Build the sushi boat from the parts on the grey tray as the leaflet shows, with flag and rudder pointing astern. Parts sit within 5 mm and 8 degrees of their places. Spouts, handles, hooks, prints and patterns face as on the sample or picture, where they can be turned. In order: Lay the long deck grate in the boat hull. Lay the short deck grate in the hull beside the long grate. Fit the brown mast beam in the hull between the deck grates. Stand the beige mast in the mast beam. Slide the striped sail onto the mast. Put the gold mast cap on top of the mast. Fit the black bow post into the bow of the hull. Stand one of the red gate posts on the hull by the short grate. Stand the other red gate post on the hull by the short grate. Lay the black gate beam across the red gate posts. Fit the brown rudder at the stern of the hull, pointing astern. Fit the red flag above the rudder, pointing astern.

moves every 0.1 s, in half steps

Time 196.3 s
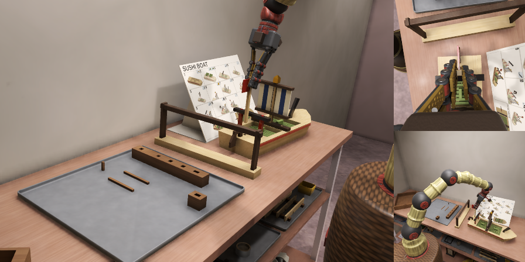C521 R553580582478594475426501567008e603471509

R507540497502500500500
R503530496
R503520496
R502514498
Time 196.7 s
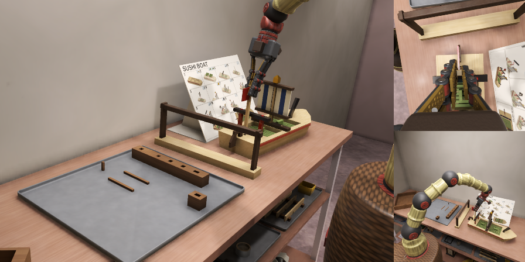C521 R553585582478594475426501567008e603474511

R500506498
hold
hold
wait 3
R501496494
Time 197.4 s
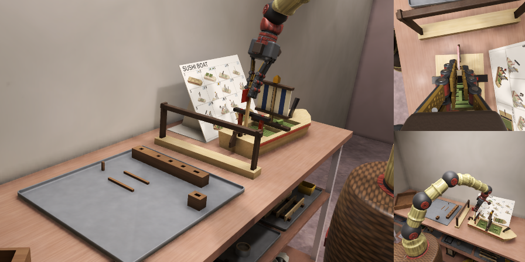C521 R553587582478594475426501568008e603474511

hold
hold
hold
hold
R501502496
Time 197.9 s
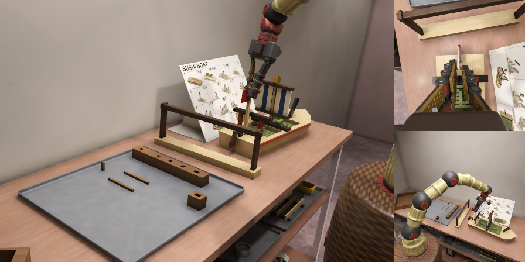C521 R553587582478594475426501568008e603474511

R501506496
R501510496
R500506498
R500504498
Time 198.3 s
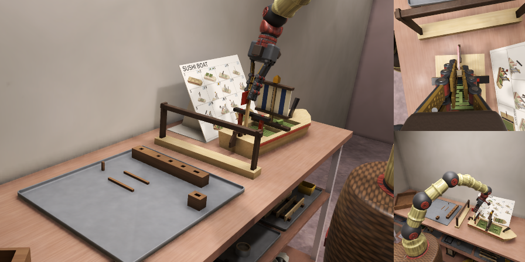C521 R553589582478594475426501568008e603475511

R502502498
R503504496
R503504496
R501506496
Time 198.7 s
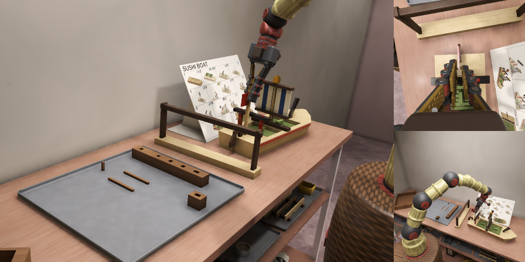C521 R553590582478594476426500568008e602475512

R501510496
R501512496498500498500
R501512494
hold
